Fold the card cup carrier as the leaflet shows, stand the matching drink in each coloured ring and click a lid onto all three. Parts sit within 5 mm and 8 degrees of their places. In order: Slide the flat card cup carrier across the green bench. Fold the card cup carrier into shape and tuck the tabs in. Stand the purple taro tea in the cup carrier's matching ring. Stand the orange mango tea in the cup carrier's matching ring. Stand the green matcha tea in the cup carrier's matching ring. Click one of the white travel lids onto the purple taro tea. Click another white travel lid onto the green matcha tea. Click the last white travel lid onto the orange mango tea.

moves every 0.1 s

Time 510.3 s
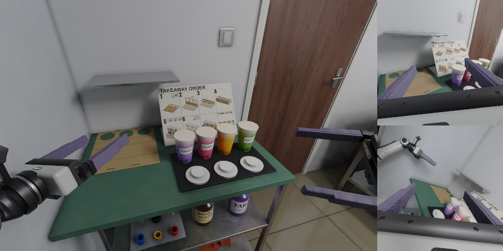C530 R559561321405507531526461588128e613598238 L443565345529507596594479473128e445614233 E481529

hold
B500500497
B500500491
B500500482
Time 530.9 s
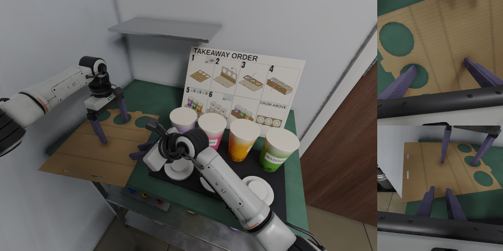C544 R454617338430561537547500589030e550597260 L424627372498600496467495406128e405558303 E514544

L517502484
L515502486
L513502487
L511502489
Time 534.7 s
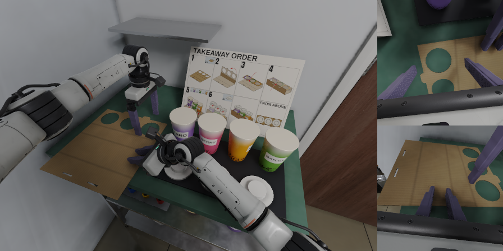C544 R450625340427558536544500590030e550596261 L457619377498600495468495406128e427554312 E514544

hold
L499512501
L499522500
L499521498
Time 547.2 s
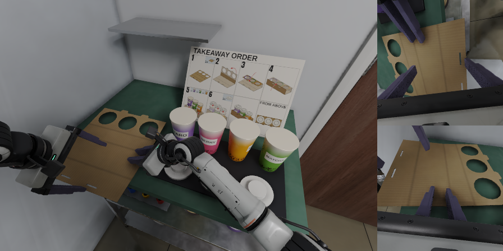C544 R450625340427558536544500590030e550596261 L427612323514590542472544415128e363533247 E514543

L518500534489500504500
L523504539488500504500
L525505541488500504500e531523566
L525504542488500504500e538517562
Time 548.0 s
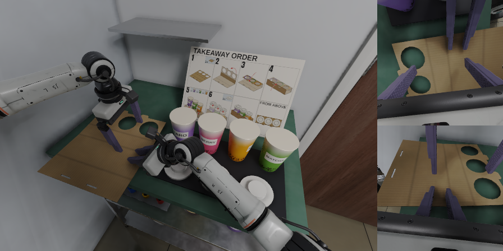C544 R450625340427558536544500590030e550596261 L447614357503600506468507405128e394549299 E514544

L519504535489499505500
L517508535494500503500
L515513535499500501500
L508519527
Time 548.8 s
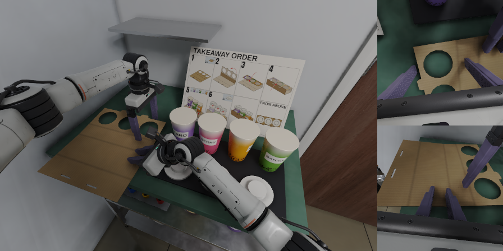C544 R450625340427558536544500590030e550596261 L456625375498600495469495405128e423552312 E514544

L496502492
L496490493
L497479495
L496470492
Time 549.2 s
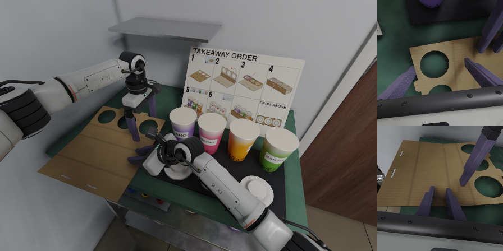C544 R450625340427558536544500590030e550596261 L455621372498600497469496405128e417551310 E514544

L495463488
L493460483499500500500
L492461478500500499500
L490464473501500499500
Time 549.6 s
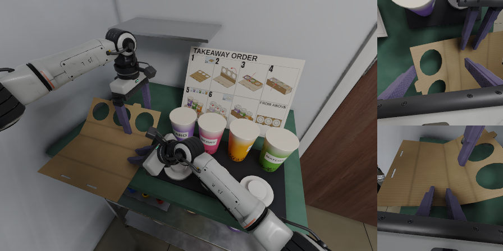C544 R450625340427558536544500590030e550596261 L452604365499600497469497405128e408545308 E514544

L488468468502500499500
L484473464
L480478462501500499500
L476485462
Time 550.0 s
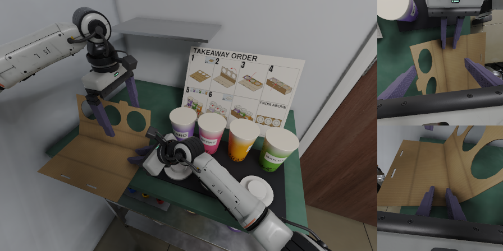C544 R450625340427558536543500590030e549596261 L446591349500600501469501405128e392541299 E514543

L475491462
L472499467
L468506474
L468515478499499500500
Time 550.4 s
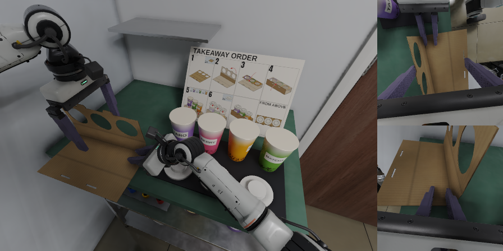C544 R450625340427558536543500590030e549596261 L434589334500600502469501405128e379541286 E514543

L476521479501500499500
L483525478505500499500
L487527478509500497500
L491528481512500496500
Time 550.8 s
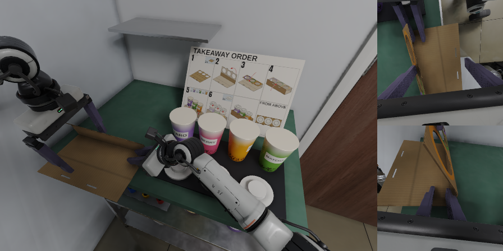C544 R449625339426558535543500590029e550596261 L426599324503599511468511406128e368539267 E514544

L494528487513499495500
L497528493513499495500
L498527496514500495500
L499526498514500495500
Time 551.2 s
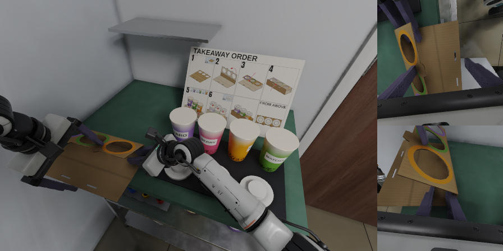C544 R449625339427558536543500590029e550596261 L424610320510594533471534411128e363534248 E514543

L499524499512500495500
L500516500507500497500
hold
hold
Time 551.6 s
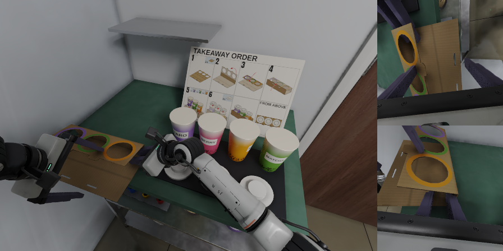C544 R450625339427558536543500590029e550596261 L424616319514589544473546416128e363531242 E514544

hold
L501510505504500499500
L502517508508500497500
L502515508510500496500
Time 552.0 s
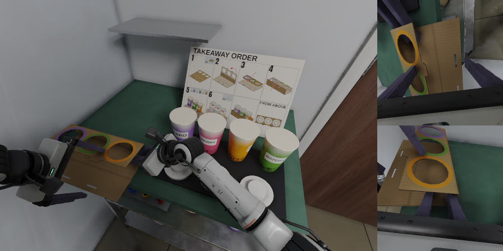C544 R450625340427558536544500590030e550596261 L425619321516585550474552419128e363531242 E514544

L502509508509500497500
L502505508
L502502509499501500500
L501499508494500502500
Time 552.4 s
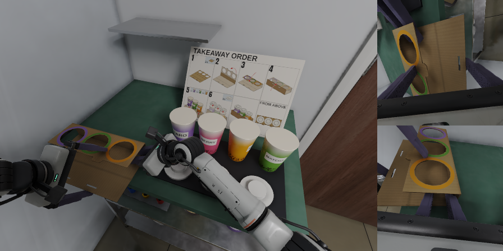C544 R450625340427558536544500590030e550596261 L426621323518581556475559423128e363532243 E514544

L501496507489500504500
L502495508487500504500
L502494509487500504500
L503493509487500504500
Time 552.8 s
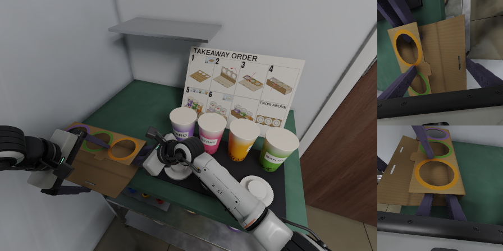C544 R450625340427558536544500590030e550596261 L426619325513591540472542414128e363535251 E514544

L504493510488500504500
L504493512490500503500
L504493512493500502500
L503495509496499501500
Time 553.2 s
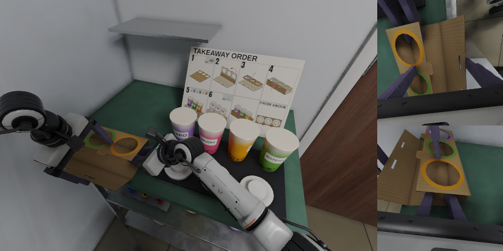C544 R450625340427558536544500590030e550596261 L427615328508597525469526408128e366540263 E514544

hold
hold
L502501503501500499500
hold
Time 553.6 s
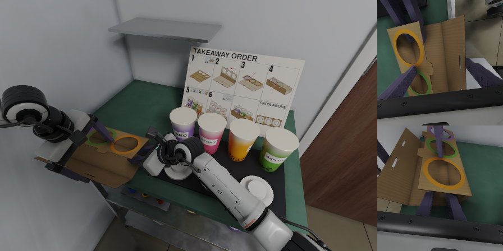C544 R450625340427558536544500590030e550596261 L427615329507597524470525408128e367540264 E514543

hold
L502500507499500500460
L502499510497500500460
L501499509496500501460
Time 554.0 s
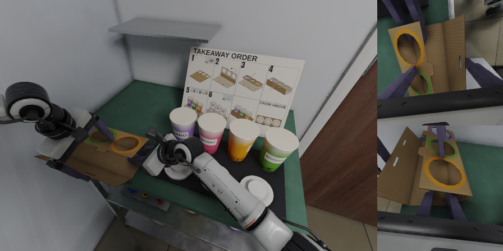C544 R450625340427558536544500590030e550596262 L428614330507598521469522407119e368541266 E514543

L501501506495500502460
L500501503492499502465e508500518
L500500502490499503500
L500498502489500504500
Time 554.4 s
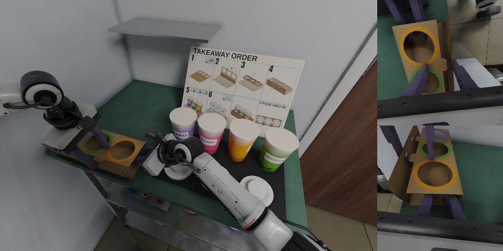C544 R450625340427558536544500590030e550596261 L428614331503599510470510405062e371542273 E514544

L500498502490501503500
L500499502494500502500
L500500501
L500501501499500500500
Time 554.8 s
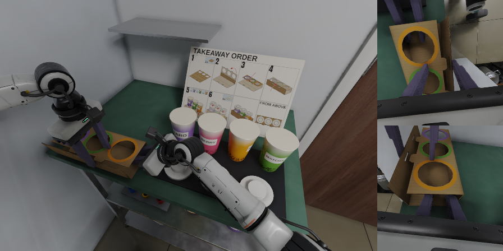C544 R450625340427558536544500590030e550596261 L428613331499600501469501405062e374543279 E514544

L500501501
L500501501499500500497
L500501501498500500500
L500501501496500501500
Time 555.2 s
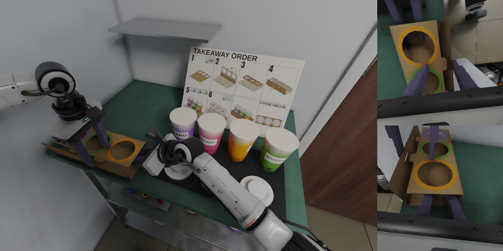C544 R450625340427558536544500590030e550596261 L428613331500600499469499405062e375543279 E514544

L500501501495500501500
L500500501496500501497
L500499500496500501500
L500499500497500501497
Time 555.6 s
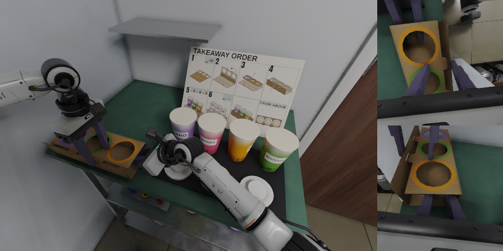C544 R450625340427558536544500590030e550596261 L428612331498600493469493405056e377544282 E514544

L499499500
L499499499499500500497
L499499499
L499499499500500500497
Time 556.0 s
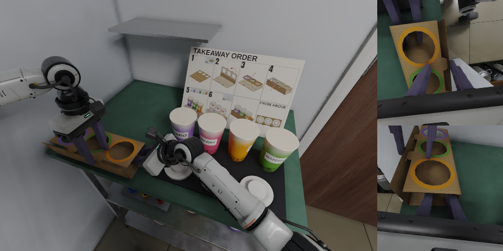C544 R450625340427558536544500590030e550596261 L428611330497600492469492405051e377543282 E514543

L499501499
L499503500499500500497
L499505500
L499506499499500500497
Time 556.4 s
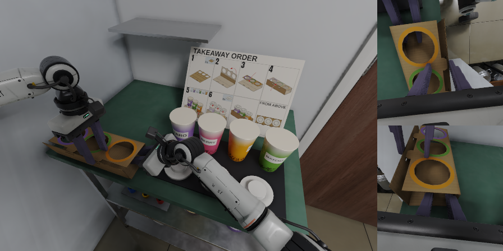C544 R450625340427558536544500590030e549596261 L427611330497600493469492405046e376543282 E514544

L499507498
L498508498
L499508499
L499508500
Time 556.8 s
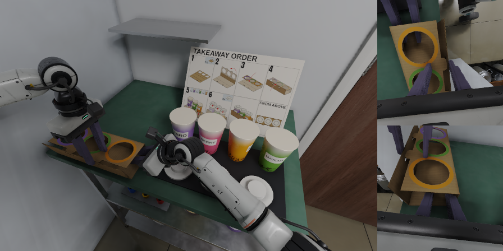C544 R450625340427558536544500590030e549596262 L427611329498600493469493405045e376543281 E514544

L500508502
L501508504
L501508504
L500508503499500500497
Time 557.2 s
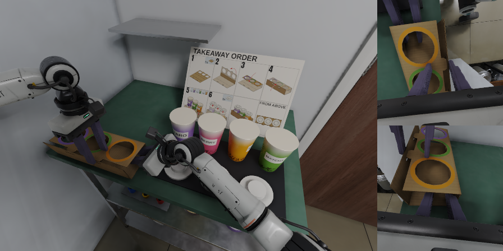C544 R450625340427558536544500590030e549596262 L427611330497600493469492405045e376543282 E514543

hold
hold
hold
L499508500
hold
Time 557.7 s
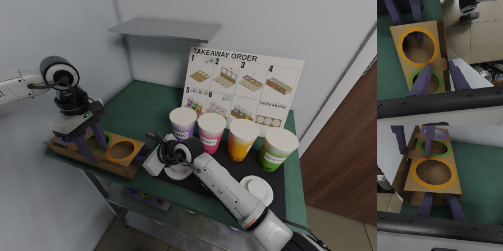C544 R450625340427558536544500590030e549596262 L428611330498600493469493405044e376543282 E514544

hold
L499508501498500501479
L499509501
L499509500
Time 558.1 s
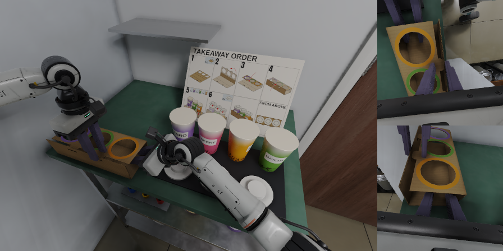C544 R450625340427558536544500590030e549596261 L428611331497600493469493405025e377543283 E514544

L499509501
hold
hold
hold
hold
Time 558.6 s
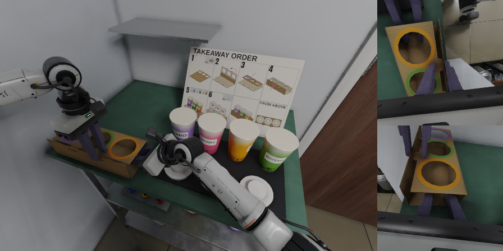C544 R450625340427558536544500590030e549596261 L428611331497600493469492405025e377544283 E514544

L499506500499500500491
hold
L499506500
hold
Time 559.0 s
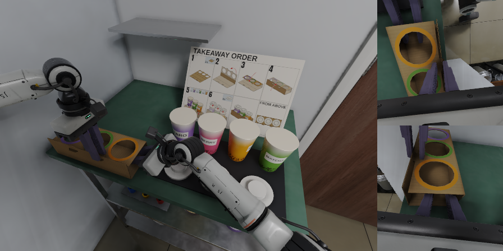C544 R450625340427558536544500590030e550596261 L428612331497600492469492405016e377544283 E514544

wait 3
L499504502
hold
hold
L498505499496499502500
L498505497493499503500
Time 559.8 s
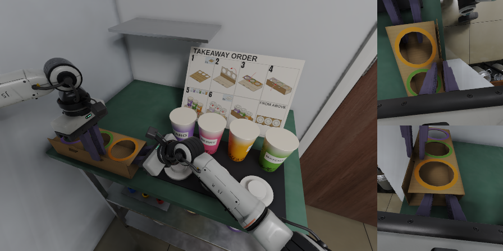C544 R450625340427558536544500590030e550596261 L428612330497599490469490405016e377544284 E514544

L498505498494500502500
hold
hold
hold
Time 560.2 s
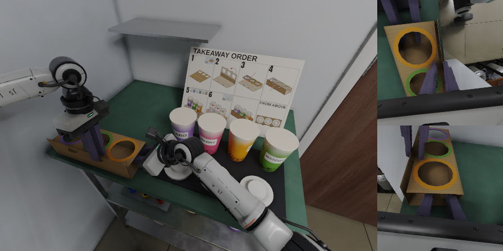C544 R450625340427558536544500590030e549596261 L427612330495599486469486406017e379544285 E514544

L498506497499500500491
L497507496
L498507497
hold
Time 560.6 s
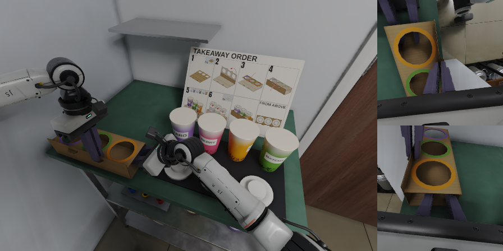C544 R450625340427558536544500590030e549596262 L427612329496599487469486406006e378544284 E514543

hold
hold
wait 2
L499500499
R504518499 L499492499
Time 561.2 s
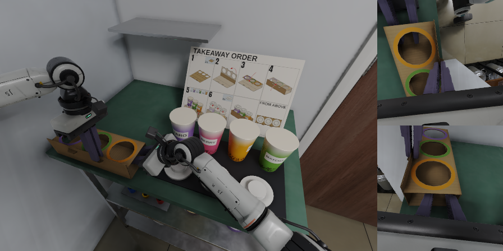C544 R450625340427558536544500590030e550596261 L427611328495599486469485406005e378544284 E514544

R502509499499500498500 L499485500
R504500498500500499500 L499480500
R517497494500500500500 L499480499
R529496490 L499482498
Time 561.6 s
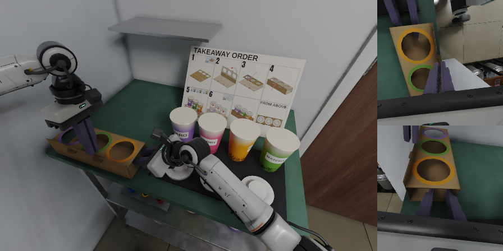C544 R455624337427558536544500590030e553597259 L427603327495599486469485406005e378542283 E514544

R523498492 L500489498
R508500497
hold
hold
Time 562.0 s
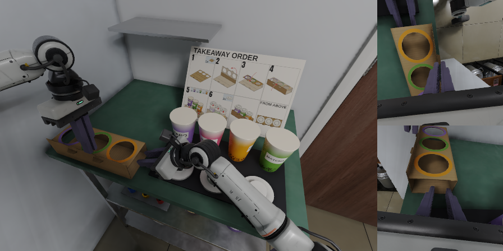C544 R459623336427558536544500590030e558599257 L427601327495599486469485406005e378541283 E514544

R500500500
hold
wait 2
L500500499
hold
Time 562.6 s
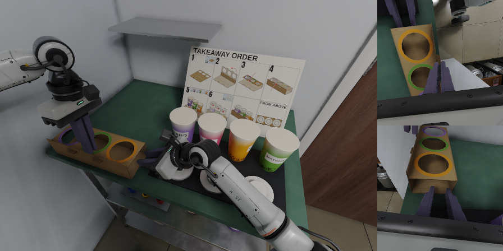C544 R459623336427558536543500590030e558599258 L427601327495599486469485406005e378541283 E514544

hold
hold
R516490491499500499500 L510498504501491500540
R532480482499500498500e526505491 L520494508503481499540
R540476478499500497500e532504489 L526492509505476499540
